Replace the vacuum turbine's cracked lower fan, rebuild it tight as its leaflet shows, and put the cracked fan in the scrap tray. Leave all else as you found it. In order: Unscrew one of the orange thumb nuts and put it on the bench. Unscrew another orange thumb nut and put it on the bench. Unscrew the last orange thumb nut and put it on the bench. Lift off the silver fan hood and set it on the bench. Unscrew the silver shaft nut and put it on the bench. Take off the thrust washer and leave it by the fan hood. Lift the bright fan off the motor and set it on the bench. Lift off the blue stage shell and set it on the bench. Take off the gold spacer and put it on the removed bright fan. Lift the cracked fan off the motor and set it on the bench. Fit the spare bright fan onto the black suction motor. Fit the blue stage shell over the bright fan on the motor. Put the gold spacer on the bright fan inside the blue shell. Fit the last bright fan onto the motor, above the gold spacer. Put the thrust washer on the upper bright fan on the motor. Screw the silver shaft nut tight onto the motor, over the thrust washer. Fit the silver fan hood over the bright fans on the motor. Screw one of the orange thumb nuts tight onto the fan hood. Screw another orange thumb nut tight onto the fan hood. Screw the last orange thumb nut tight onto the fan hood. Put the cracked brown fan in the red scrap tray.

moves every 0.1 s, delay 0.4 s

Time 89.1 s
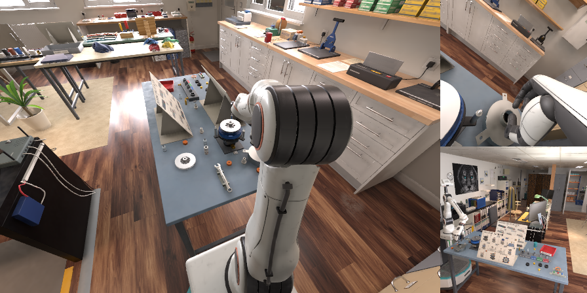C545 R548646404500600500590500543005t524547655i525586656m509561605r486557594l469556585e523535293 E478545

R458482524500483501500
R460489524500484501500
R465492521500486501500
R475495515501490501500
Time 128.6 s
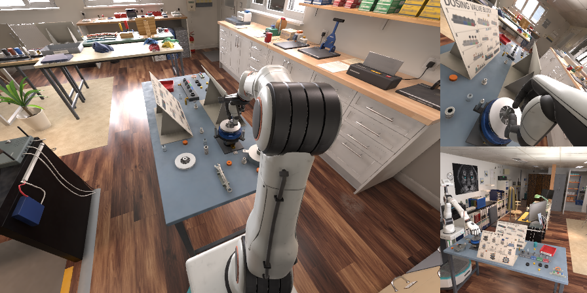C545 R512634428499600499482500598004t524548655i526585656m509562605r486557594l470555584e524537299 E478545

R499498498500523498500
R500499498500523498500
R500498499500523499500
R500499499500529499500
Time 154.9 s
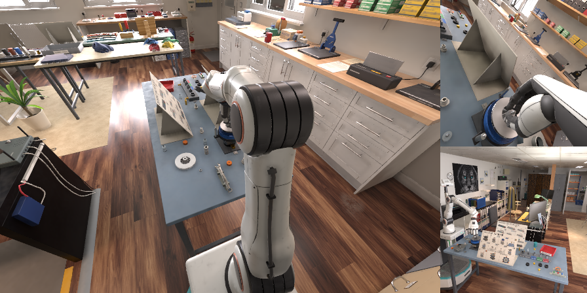C545 R511634428500600500561500580011t522551675i533583677m509585677r486557586l470557578e517538302 E478545

R500471499t501515495i499493498m500492497r500502497
R501473497t501517494m500491496l500501498
R503477492500501500500t501515495m500492497r500502498
R505484483500502500500t501511497i499495499m500493498r499502499
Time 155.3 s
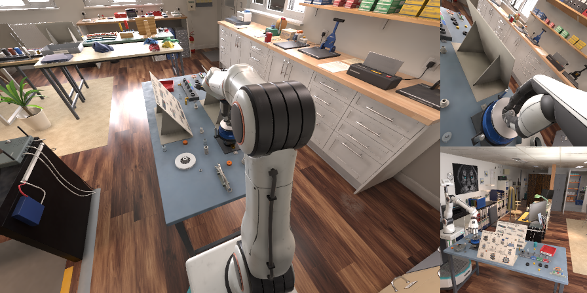C545 R511629428500600500561500579011t522551675i533583677m509585677r486558582l470558574e517538301 E478545

R507492475500503500500t501513496i499494498m499492497
R509499465499505500500t501515495i499493497m499491496
R512502455499506500500t502517494
R514505450499506500500t502518494i498492497m500490496
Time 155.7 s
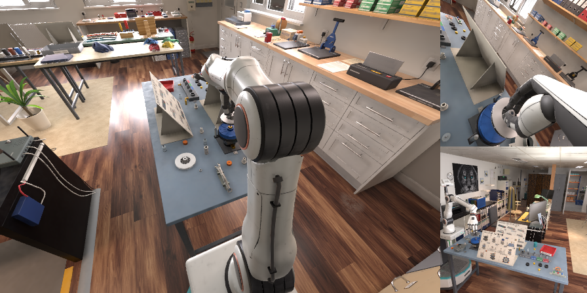C545 R512619424500600501562500579011t522552675i533583677m509585677r486560579l469559572e518536296 E478545

R513510453499506500500i498492498
R511519458499505500500
R510529463499505499500
R510537465499505499500
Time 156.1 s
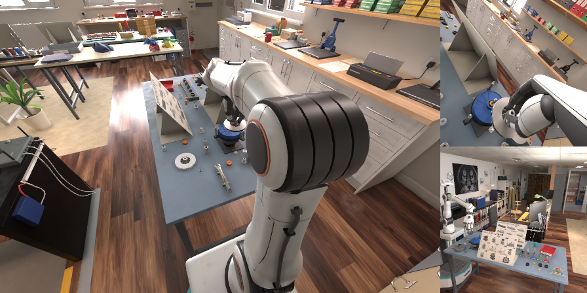C545 R517620407500600501568500573010t522552675i534583677m508584677r485561579l469559572e522533281 E478545

R510542465498505500500
R510544464499504500500
R509545465499504500500
R508542469499504500500
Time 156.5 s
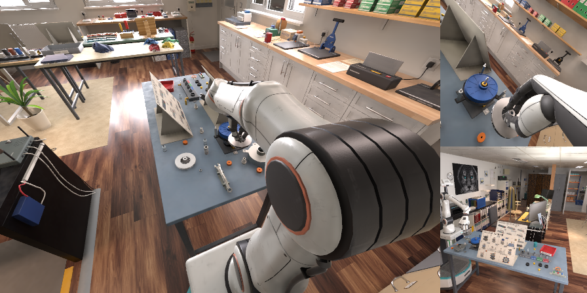C545 R521632390500600501573499568010t522552675i533583677m509584677r485561579l469559572e525532269 E478545

R507538475499504500500
R504531484
R502526492
R501520497
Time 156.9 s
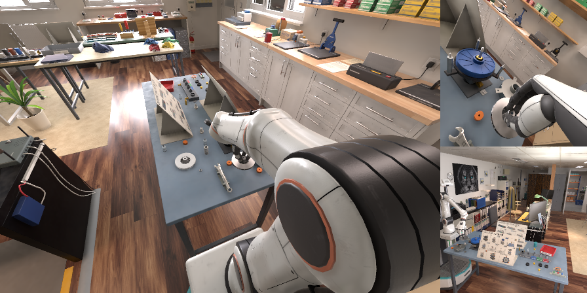C545 R526652375500600500578500563010t522552675i533583677m509584677r485561579l469559572e525533266 E478545

R500513499
R500507500
R500503500
hold
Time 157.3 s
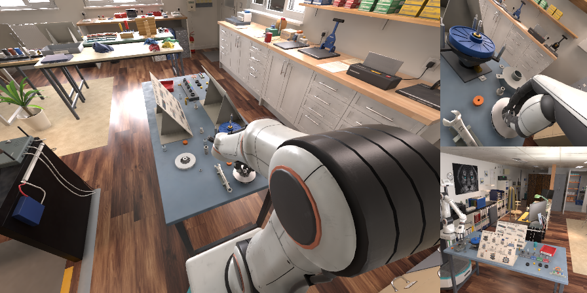C545 R527663371500600500579500562010t522552675i533583677m509584677r485561579l469559572e524532270 E478545

hold
Rt501509498i499495499m500495498
Rt500501500i500499500m500499500
Rt500499500i500501500m500501500
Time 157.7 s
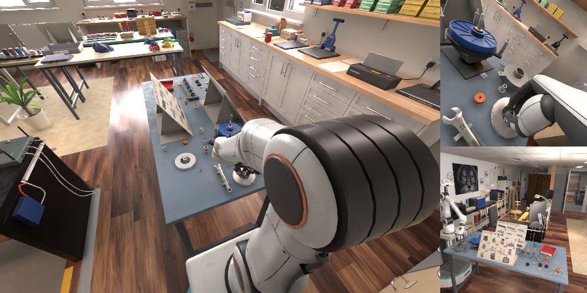C545 R527665371500600500579500561011t522551676i533583678m509584677r485561579l469559572e524532272 E478545

Rt500499500i500502500m500502500
Rt500499500i500502500m500502500
Rt500498500i500503500m500503500
Rt500496500i500504500m500504500
Rt500495500i500504500
Ri500502500
Rt500497500r501500500l499500500
Rt500498499
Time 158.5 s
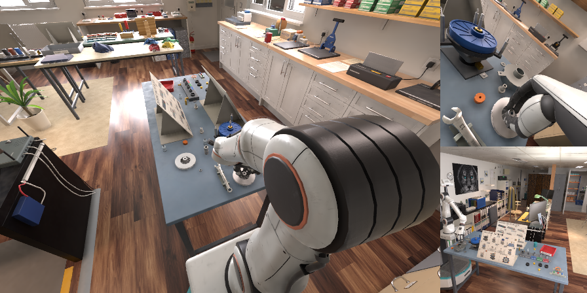C545 R527665370500600500579500561018t522548676i534587678m509588677r485561579l469559572e524532272 E478545

hold
Rt500501500
Rr499500500l501500500
hold
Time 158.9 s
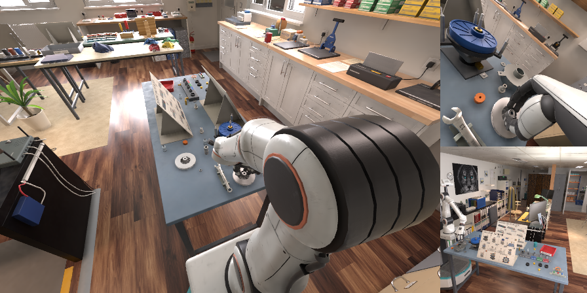C545 R527665370500600500579500561024t522544675i534589678m509590678r486561579l468559572e524532272 E478545

Rt500501500
Rt500501500
Ri500499500
R500500501
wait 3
R500491500t500494501i500507500m500505500r500498506l501498505
R500481501t500488501i500514500m500510500r500498505l501498504
